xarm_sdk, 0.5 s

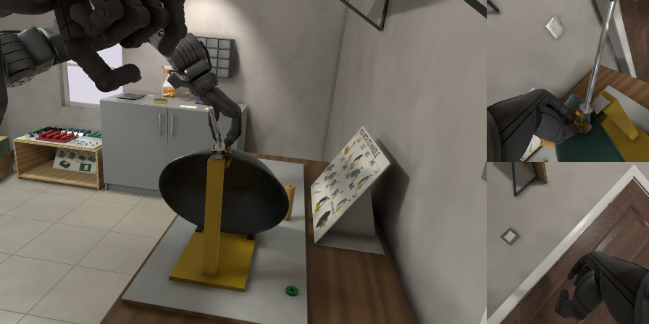R 602 -279 509, 64 0 -77, 77 0 64, 11, tips 14 23 91, 14 56 92, 5 36 62, -8 34 55, -17 33 50. L 564 215 314, 0 0 -100, -100 4 0, 3, tips 12 -32 104, 18 -51 106, 3 -45 105, -11 -42 102, -23 -44 92. Base. Camera 701 -531 538, -11 94 -33, 99 15 8
right.set_servo_cartesian([601.8, -278.5, 509.5, 140.3, 0.2, 89.9])
right.set_gripper_position(113)
right.move_thumb(14.3, 22.9, 90.9)
right.move_index(14.4, 56.1, 92.0)
right.move_middle(5.0, 36.2, 62.2)
right.move_ring(-7.9, 33.6, 55.3)
right.move_little(-17.4, 33.2, 50.4)
left.set_servo_cartesian([564.2, 214.7, 314.2, 179.9, 0.1, -92.1])
left.set_gripper_position(32)
left.move_thumb(12.2, -32.1, 104.1)
left.move_index(17.5, -50.8, 105.7)
left.move_middle(3.4, -44.7, 104.6)
left.move_ring(-10.8, -42.0, 102.1)
left.move_little(-23.3, -43.6, 92.1)
base.move(0.0, 0.0, 0.0)

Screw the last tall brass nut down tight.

right.set_servo_cartesian([602.2, -277.9, 509.5, 140.3, 0.2, 89.9])
right.set_gripper_position(114)
right.move_thumb(14.2, 23.1, 90.8)
right.move_index(15.0, 55.3, 92.0)
right.move_middle(5.0, 36.3, 62.3)
right.move_ring(-8.0, 33.6, 54.9)
right.move_little(-17.7, 33.2, 49.8)
left.set_servo_cartesian([566.1, 214.9, 313.9, 180.2, -0.1, -112.3])
left.set_gripper_position(0)
left.move_thumb(13.9, -36.8, 102.9)
left.move_index(17.1, -45.2, 104.2)
left.move_middle(3.4, -45.2, 104.3)
left.move_ring(-10.8, -41.9, 102.1)
left.move_little(-23.2, -43.5, 92.1)
